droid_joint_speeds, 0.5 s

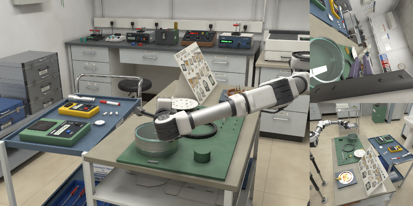R joints -78 100 116 53 -19 94 19, 729 342 205, 41 -91 -6, -5 -9 99, 11. Torso joints 615. Base. Camera 341 1399 632, 34 -87 -35, -93 -36 -2

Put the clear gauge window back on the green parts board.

[-0.15, -0.01, 0.04, -0.11, -0.16, 0.00, -0.19, 0.90, 0.001, 0.000, 0.000, 0.000]
